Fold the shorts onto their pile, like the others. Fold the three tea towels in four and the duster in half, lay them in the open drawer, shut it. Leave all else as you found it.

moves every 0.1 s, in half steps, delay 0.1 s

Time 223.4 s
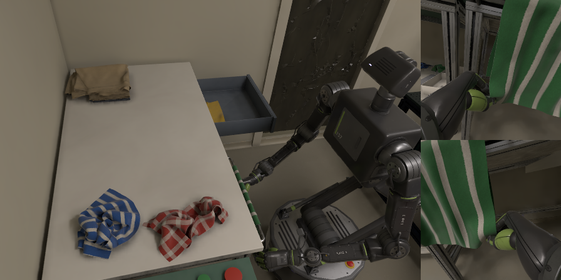C541 R553803491478559422404473506000t514545624i522551626m504550626r487547622l472549610e641756568 L568801427440558555578528556000t514459625i522451625m505452625r487453622l472451609e684755412

R550458517 L553460514
R540454514 L543456512
R533452511 L537452510
R529448510 L533448509e531466456
R527444510 L529444508e526462449
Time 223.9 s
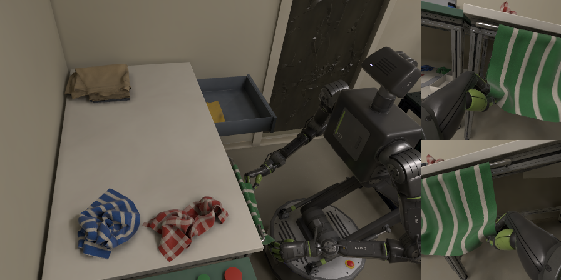C541 R565791495478559422404473506000t514545624i522551626m504550626r487547622l472549610e654752577 L582790430440558555578528556000t514459625i522452625m505452625r487453622l472451609e699748404

R525440510498500500500e517478533 L527438508e520460448
R521436509e511478534 L523434505e515458450
R517430507e508480529 L519430505e508456449
R511430506e504482527 L516430504e501458452
R505440505e499486520 L508440503e498464461
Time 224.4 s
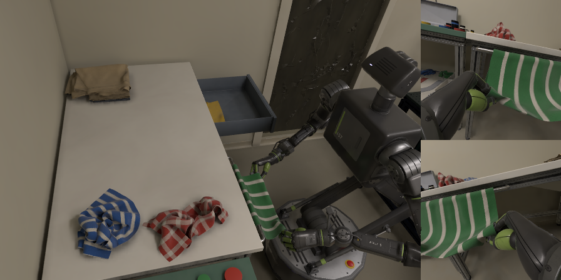C541 R572773497478558422404473506000t514545624i522550626m504550626r487547622l472549610e659746585 L589771432440558555578528556000t514459625i522452625m505452625r487453622l472451609e704737390

R502456502 L504456503e494474471
R500478500 L500476502
hold
R498498500
hold
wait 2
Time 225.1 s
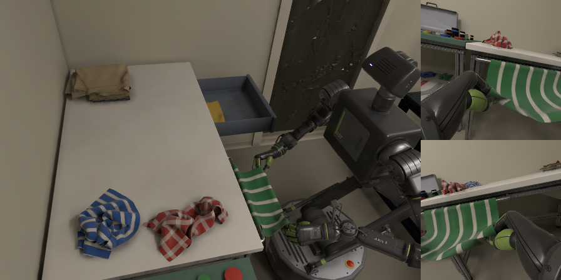C541 R572765498478558422404473506000t514545624i522550626m504550626r487547622l472549610e659744588 L590764432440558555578527556000t514459625i522452625m505452625r487453622l472451609e703731383

hold
L498498500
R500492500e500490502 L498492500e500492500
R500480500e500480502 L498480500e502480502
R498470500e500468500 L498468500e502470502
R498462502e500462500 L498460502e500462500
R498452500e500458502 L498452502e499456496
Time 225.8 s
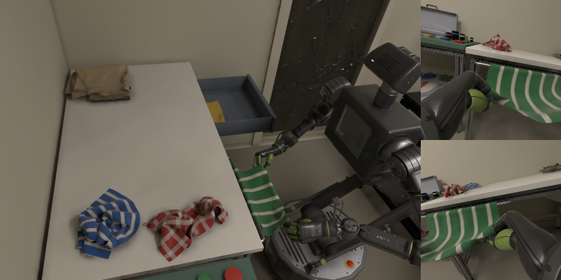C541 R572760498478558421404473506000t514545624i522551626m504550626r487547622l472549610e658740589 L590758432440558555578528556000t514459625i522452625m505452625r487453622l472451609e703727383

R498448500e498458502 L500450500e499454494
R498454500e500460500 L500456500e500456498
R498460500e502460500 L498460500e500460500
R500460500e500458500 L498458500e500460502
R498460500e500458500 L498458500e500460500
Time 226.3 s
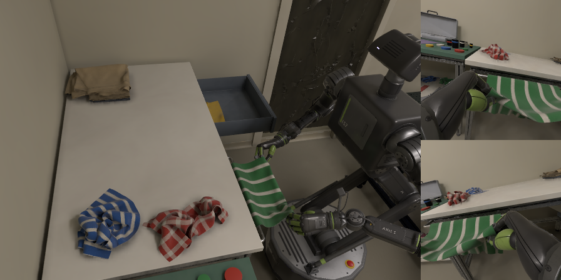C541 R572746498478558422404473506000t514545624i522551626m504550626r487547622l472549610e658727589 L590744432440558555578528556000t514459625i522452625m505452625r487453622l472451609e703712382

R498458500e500458500 L498458500e500460500
R498458500e500458500 L498458500e500460500
R498460502e502458500 L498462500e502460502
R498458502e502458500 L498458500e500458500
R500458500e500458500 L498458500e500458500
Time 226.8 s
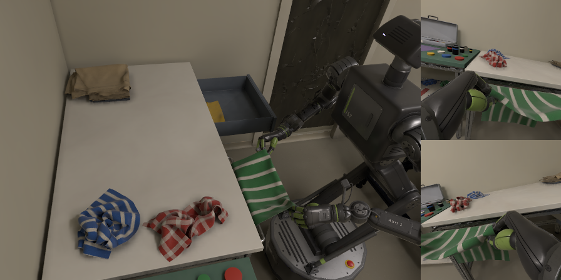C541 R572735498478558422404473506000t514545624i522551626m504550626r487547622l472549610e658717589 L590734432440558555578527556000t514459625i522452625m505452625r487453622l472451609e703703382

R500458500e500458500 L498456500e500458500
R498458500e500460498 L500458502e502460502
R498458500e500460498 L500458500e502460502
R498460500e500460500 L498460500e500460502
R500464500e502460500 L498464500e500462502
